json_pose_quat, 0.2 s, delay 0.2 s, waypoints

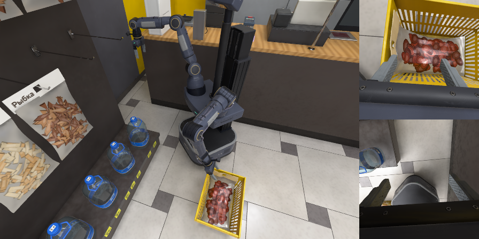R 378 -521 891, 0 0 -100, -71 -71 0, 110. L 203 429 322, -36 43 -83, 72 69 5, 80. Camera 665 821 1492, -29 -63 -72, -90 44 -2
{"right": {"position": [0.378, -0.521, 0.891], "rotation": [0.000, -0.924, 0.382, 0.001], "gripper": 0.110}, "left": {"position": [0.203, 0.429, 0.322], "rotation": [0.258, -0.372, -0.881, -0.135], "gripper": 0.080}}

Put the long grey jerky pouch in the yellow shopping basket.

{"right": {"position": [0.378, -0.520, 0.891], "rotation": [0.001, -0.925, 0.380, 0.001]}, "left": {"position": [0.202, 0.429, 0.324], "rotation": [0.267, -0.366, -0.882, -0.133]}}
